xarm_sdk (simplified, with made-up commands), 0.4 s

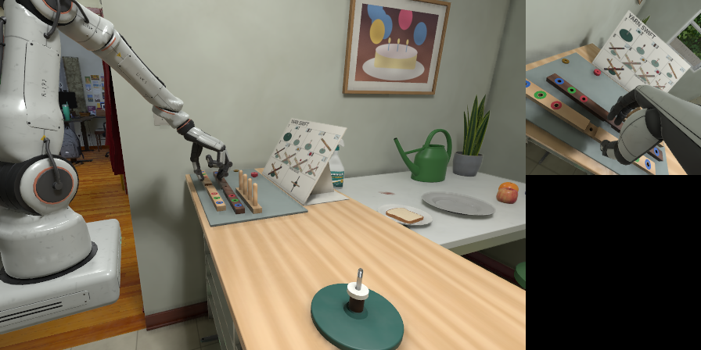R 501 315 73, 0 0 -100, 100 -9 0, 47, tips 22 32 177, 33 101 178, 9 101 178, -14 57 94, -30 55 85. Base. Camera 247 -666 367, 42 86 -28, 90 -43 1
arm.set_servo_cartesian([500.6, 314.6, 73.3, -179.9, -0.1, 85.1])
arm.set_gripper_position(294)
arm.move_thumb(21.6, 32.2, 176.6)
arm.move_index(33.4, 100.7, 178.0)
arm.move_middle(8.7, 100.6, 177.8)
arm.move_ring(-13.9, 56.9, 93.5)
arm.move_little(-30.2, 55.2, 84.6)
base.move(0.0, 0.0, 0.0)

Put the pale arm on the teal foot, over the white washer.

arm.set_servo_cartesian([495.7, 316.0, 56.1, -179.9, -0.1, 85.1])
arm.move_thumb(21.6, 31.9, 176.7)
arm.move_index(34.2, 101.1, 178.2)
arm.move_middle(8.7, 100.2, 177.3)
arm.move_ring(-13.5, 57.0, 93.6)
arm.move_little(-29.5, 55.2, 84.3)
